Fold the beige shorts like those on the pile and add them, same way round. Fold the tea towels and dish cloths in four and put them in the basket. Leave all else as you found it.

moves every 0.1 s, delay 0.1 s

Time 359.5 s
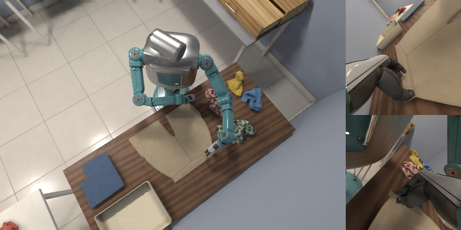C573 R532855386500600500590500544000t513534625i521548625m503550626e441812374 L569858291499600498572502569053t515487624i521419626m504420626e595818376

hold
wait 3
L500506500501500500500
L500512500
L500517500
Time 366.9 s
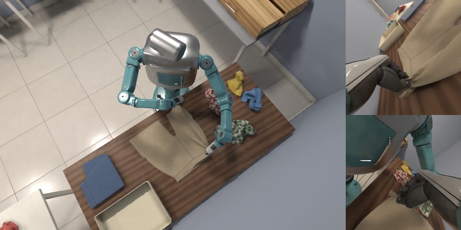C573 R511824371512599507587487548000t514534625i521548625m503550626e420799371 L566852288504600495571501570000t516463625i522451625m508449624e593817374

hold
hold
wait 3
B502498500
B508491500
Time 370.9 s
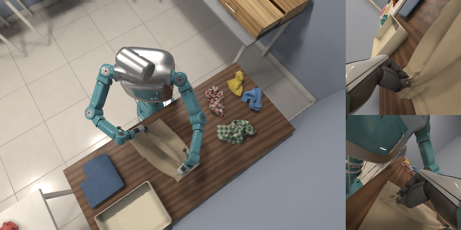C573 R445841323522597513583474550000t514534625i521548625m505550626e363810347 L518855253517599497571490569000t516463625i522451625m508449624e543815338

R481522486502498497500 L495506497502501496500
R482522486502498497500 L495508497502501496500
R483524487501498498500 L495509497502500496500
R483524488501499498500e503504500 L495509497502500496500
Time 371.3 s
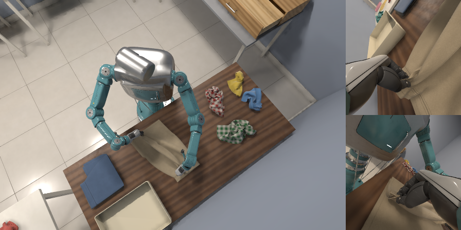C573 R437850317526595517580469551000t514534625i521548625m505550626e363814349 L516858252522597500571484569000t516463625i522451625m508449624e539814336

R483526488502499497500e506504500 L495510496503500496500
R483525488502499497500e509504499 L495511496503500496500
R487521491502498498500e511504498 L495509497502500497500
R491515494501499499500e509502497 L497506498501500498500
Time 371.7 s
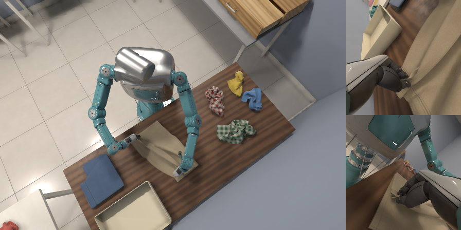C573 R430861313530593520578464552000t514534625i521548625m505550626e366816349 L514862251528596504570477568000t516463625i522451625m508449624e534813333

R496508497 L499504499
R498503499
hold
hold
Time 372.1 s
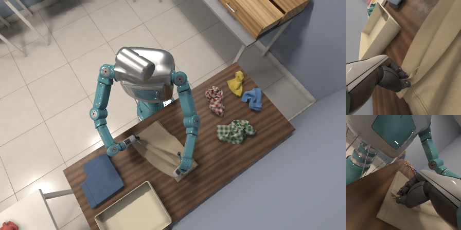C573 R429864311531593521577463552000t514534625i521548625m505550626e368817348 L513864250529596504570476568000t516463625i522451625m508449624e532812332

L500500500500500499500
hold
Rt506540480i497476487m500486492 Lt504462480i496525486m497510494
R500499500t504526489i499490494m499497496 L500498499t502476489i498511494m497502497
R500498500t502499498i500514501m499514500 Lt500504499i499488501m497485501
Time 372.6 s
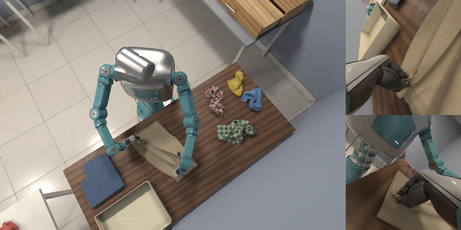C573 R429864311531593521577463552000t514534625i521548625m505550626e368817348 L513864250530595504569476568000t516463625i522451625m508449624e532812332

R499497500t501481500i500527501m500526500 L500497500t499522500i500472500m498477501
R499497500t501475500i499527500m500522499 Lt500527501i499472500m498479501
R500498500500500499500i498523499m500517499 L501498500t500522501i499478499m498482501
Rt500491500i499510499m500509499 Lt500508500i500492499m499491500
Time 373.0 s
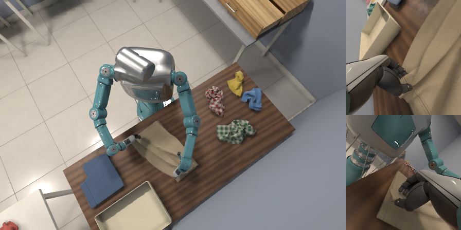C573 R428863311531593521577463552034t515522624i522570626m504571626e368816348 L513863250530595504569475568034t515478625i522428626m505429625e532812332

Rt500499500m500505500
Li500501500
hold
hold
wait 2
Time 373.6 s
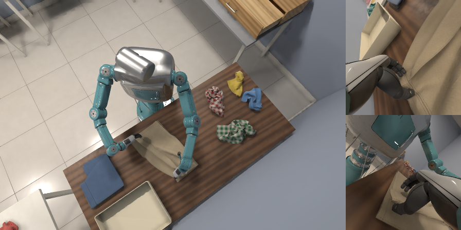C573 R428863311531593521577462552051t515514624i521580625m504580625e368816348 L513862250530595504569476568051t515486625i521421625m504420625e532812332

hold
R497494498 L497495499
R494487496 L494488499
R493481495500501501500 L493481501499499501500
R494478496499502502500 L494478503498497502500
R497476498498506505500 L496477506496493505500
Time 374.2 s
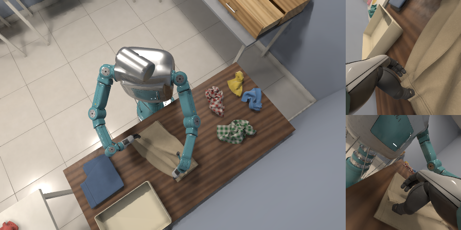C573 R426858310531593521577463551051t515514624i521580625m504580625e366814348 L511858250529596504569476568051t515486625i521421625m504420625e532811332

R499476500496511508500 L497476508493489508500
R501475501495513510500 L498476511492487509500
R502476501496513509500e479484504 L499476513492488509500
R502480500497510507500 L500481512493490508500
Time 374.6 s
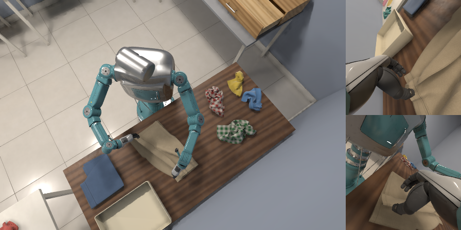C573 R426848309523597512587474542051t515514624i521580625m504580625e358810349 L509848253520598498560489579051t515486625i521421625m504420625e540814337

R501487500498507505500 L501487510495493506500
R501493500499504502500 L501493506498496503500
hold
hold
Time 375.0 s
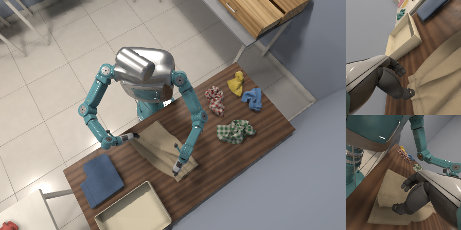C573 R426842309516598506593483533051t515514624i521580625m504580625e354806350 L509842257512599492552501586051t515486625i521421625m504420625e546818342

hold
R510502502498498504500 L493502509498501503500
R520504503496496508500 L485504519496501506500
R528508504494493511500 L480509527494502508500
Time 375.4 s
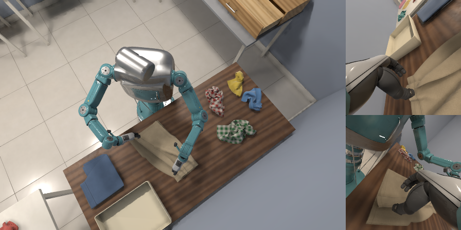C573 R428842310513599505593486535051t515514624i521580625m504580625e354806349 L507842260509599491552503585051t515486625i521421625m504420625e546819343

R529512504493492513500 L477512529493502510500
R527515503492492515500 L478516527492502511500
R523517502492492515500 L480518522492503511500
R518520501493491514500 L484521516492503510500
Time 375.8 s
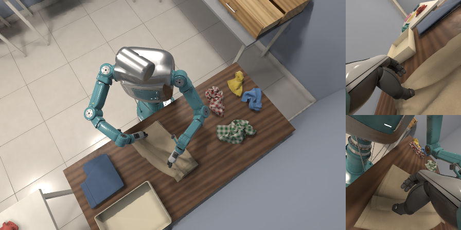C573 R439848311493600495589508545051t515514624i521580625m504580625e366803343 L497848271495598480553520582051t515486625i521421625m504420625e551828354

R513523500493492514500 L487523510492503510500
R508525498494493511500 L490525505494502509500
R503525497495495508500 L492526500496501507500
R498523497e507504499 L494523497
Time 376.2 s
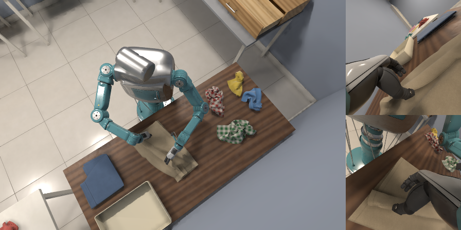C573 R443857310477596484580528553051t515514624i521580625m504580625e377802340 L492857274481594470552535578051t515486625i521421625m504420625e552835365

R496519497499499502500 L496519496499501501500
R497511497 L498511497
hold
hold
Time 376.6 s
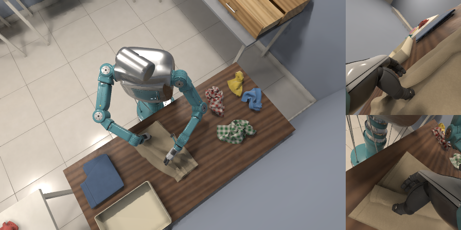C573 R442864309474595482578532554051t515514624i521580625m504580625e379804340 L490864272479593469552537577051t515486625i521421625m504420625e550838367

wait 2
R498500497 L498500497
R495500494 L495500494
R492499491500500499500 L492500491500499500500
R490499489 L490499489
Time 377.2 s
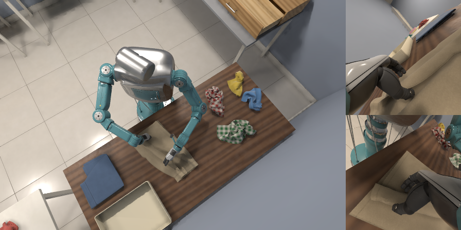C573 R441864308474595482578531554051t515514624i521580625m504580625e379804340 L489864271479593469552537577051t515486625i521421625m504420625e549838365

R489500489 L489499488
R489500489500501500500 L490499488
R489499488 L490500489
R489499488 L490500488
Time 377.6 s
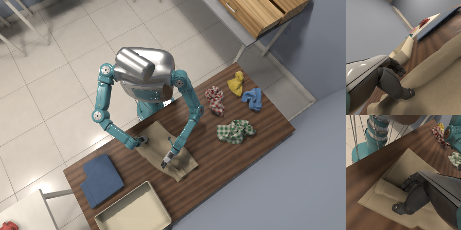C573 R437864303475595482579531553051t515514624i521580625m504580625e378804340 L485863266479593469551537577051t515486625i521421625m504420625e544838361

R490500489 L489499488
R490500488 L489499488
R490499488500500500500 L489499489
R490499489 L491500489
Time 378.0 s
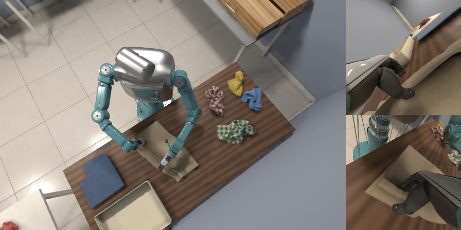C573 R433864298475595483579531553051t515514624i521580625m504580625e378803340 L480863261479593469551537577051t515486625i521421625m504420625e539838356

R491500491 L492500491
R494500493m500499500 L494499493
hold
R499500499i500499501m500500501 L499500498
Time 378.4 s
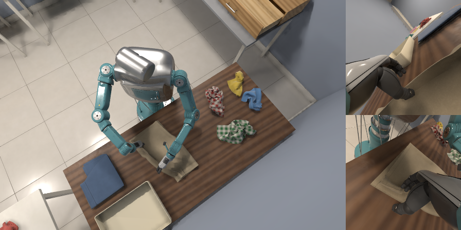C573 R429863294475595483579530553051t515514624i521580625m504579625e378802339 L477863257479593469551537577051t515486625i521421625m504420625e535837353

hold
L500500500
R500501500m500501500
R499501499 L499500499
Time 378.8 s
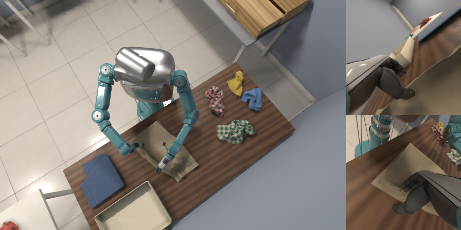C573 R429863294475595483579530553050t515514624i521580626m504578626e378802339 L477863257479593469551537577051t515486625i521421625m504420625e534837352

R496501495m500502500 L495500497
R493501492 L490500495
R490501489 L487501493
R489501488m500499500 L486501492
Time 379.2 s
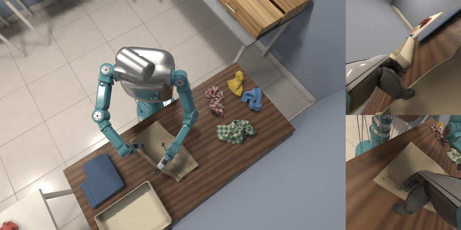C573 R427863291475595483579530553051t515514624i521579626m504580625e379802339 L474863256479593469551537577051t515486625i521421625m504420625e532837351

R489500488m500499500 L487500492
R490500489 L488500493
R491500490 L491500495
R493500491 L492500496
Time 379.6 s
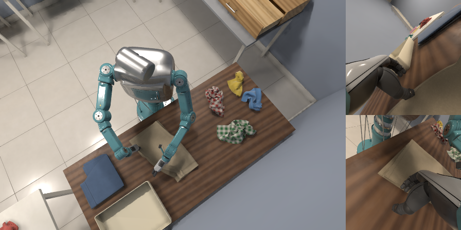C573 R422864287475595483579530553050t515514624i521579626m504579625e381801338 L469863252479593469551537577051t515486625i521421625m504420625e527836348

R494499492500500501500 L495500497
R494498493 L496498497
R495495495 L497494498
R495491495 L498490498
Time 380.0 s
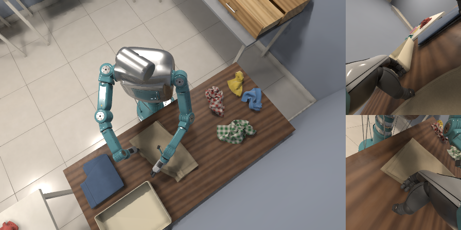C573 R420863284474595483579531553050t515514624i521579626m504579625e385800338 L467863251479593469551537577051t515486625i521421625m504420625e525835347

R496486495 L499486499
R497485496 L500485499
R498487498 L500487499
R499491499 L500490499
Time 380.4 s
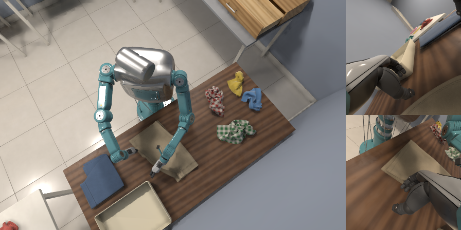C573 R418858282474595483579531553050t515514624i521579626m504579625e385797337 L466857251479593469551537577051t515486625i521421625m504420625e525834345

hold
R500499500
hold
hold
R502497499500504499500t500496500i500504500m500504500 L503496504500497499500t500504500i500495500m500496500
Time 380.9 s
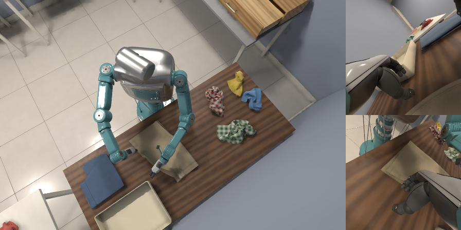C573 R418856281474595483579531553050t515514624i521579626m504579625e384796337 L466855250479593469551537577051t515486625i521421625m504420625e525833345

R504493498500508498500t500493500i500508500m500508500 L505492509501494499500t500507500i500492500m500493500
R506490498501513497500m500507500 L508488513503491499500i500493500
R508489498501516496500e493495500 L510487516504490498500
R510489497501517495500e491495500 L511487517504489498500
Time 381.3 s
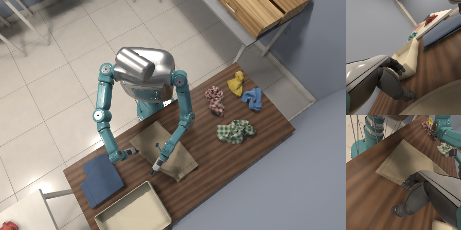C573 R420853281475596487586528542063t515508624i521586626m504586625e383795337 L469852255483594470544535583063t515492625i521414625m504414625e526835347

R510490497501516495500 L511488518504488498500
R510491497501516496500 L511489519504488499500
R511492498501517496500 L511490519504488499500
R512493498500517496500 L512492520505488498500
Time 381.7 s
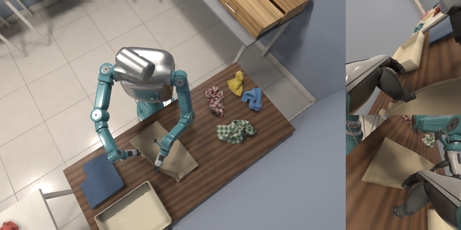C573 R424849280479598494596522520065t515507624i521587626m504587625e380794337 L474847263490596473530529591065t515493625i521413625m504414625e527838350

R512495498500517495500 L511494520505488498500
R512497498501517495500 L511496521504488498500
R513498498501517496500 L511497522504488498500
R513499498500517496500 L511499522505487499500
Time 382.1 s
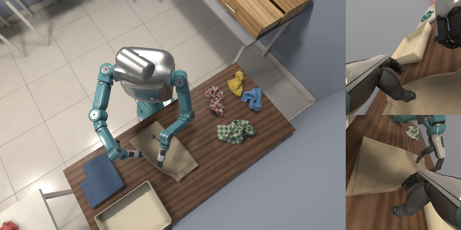C573 R430847280484599500599516495065t515507624i521587626m504587625e377795338 L479844272497597477514523596065t515493625i521413625m504414625e526840352

R514500499499517496500 L511500522505486500500e499504506
R515501499498516497500 L512501523504485501500
R516501500498516497500 L513502524504484501500
R516502500498517497500 L512502525505484501500
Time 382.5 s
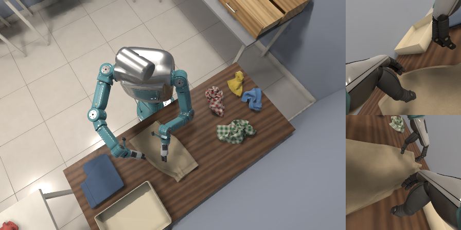C573 R436847279489599502595511471065t515507624i521587626m504587625e375797339 L484844282500598483493517598065t515493625i521413625m504414625e526842356

R517502500498517497500e496500501 L512503525505485500500
R518502500498517497500 L512504525504485500500
R519503500498517497500 L512506526504485501500
R520504501498517497500 L512506527504485501500e485511517
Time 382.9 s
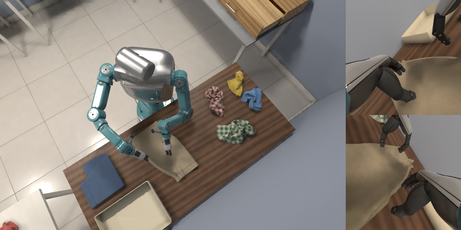C573 R444848279494600501585506448065t515507624i521587626m504587625e373797339 L490846292502599488470512595065t515493625i521413625m504414625e524845360

R521505501498517497500 L512507528505484501500e460519530
R521506501498517497500 L512509529505484501500e447520538
R520507501498517496500 L512511529505485500500e453514537
R517506501499514497500 L511510524504488499500e469508528
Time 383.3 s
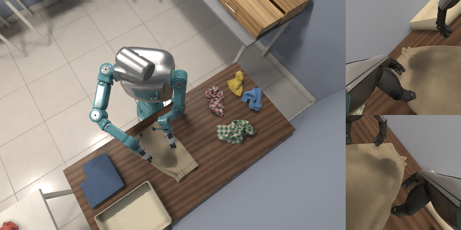C573 R452850279498600500570501429065t515507624i521587626m504587625e377798339 L495849305501600495449505586065t515493625i521413625m504414625e511852371

R513505501499510498500 L508507517503491499500e481504518
R507503500499505499500 L504504509e491501509
hold
hold
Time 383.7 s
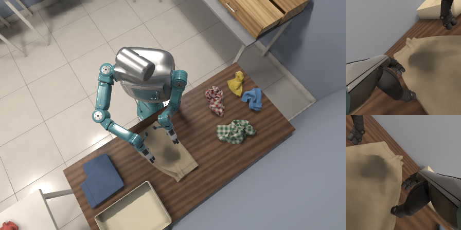C573 R457852280501600499561498421065t515507624i521587626m504587625e380800338 L498851311501600498440502580065t515493625i521413625m504414625e502854380

L500500499500500500500
hold
R500501500 L500501500
Re502496502 Le501496504
Re503494503 L500501500e502492508
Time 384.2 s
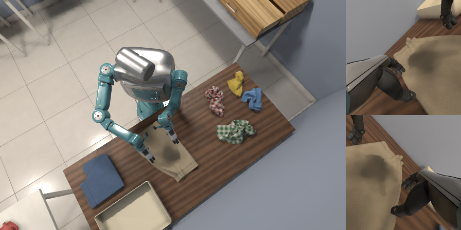C573 R457852279501600498561498421065t515507624i521587626m504587625e380800338 L498852311501600499440502580065t515493625i521413625m504414625e502854380

Re505492505 Le502488511
R500502501e506492506 Le503487512
Re507490507 Le504484513
Re508490508 Le504483514
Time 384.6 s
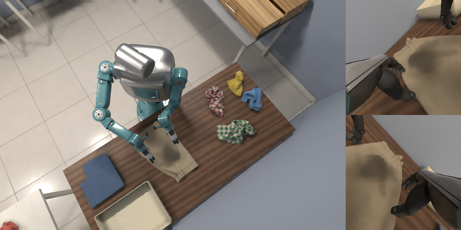C573 R457852280501600498561498421065t515507624i521587626m504587625e382797340 L498852311502600499440502580065t515493625i521413625m504414625e503850384

Re509489508 Le503481514
Re510488508 Le504481514
Re510488508 Le504480513
R500500500e511488508 Le504480512
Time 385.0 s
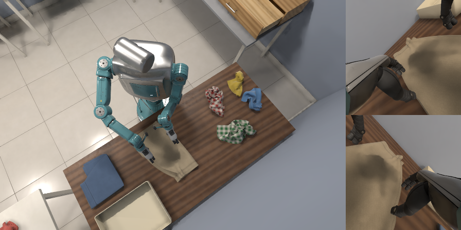C573 R457852280501600499561498421065t515507624i521587626m504587625e385792344 L498852311502600499440502580065t515493625i521413625m504414625e504842390

Re512488508 Le503480511
Re511488508 L500500500e503481509
R500500500e510490507 Le503483508
Re509491506 Le502486506
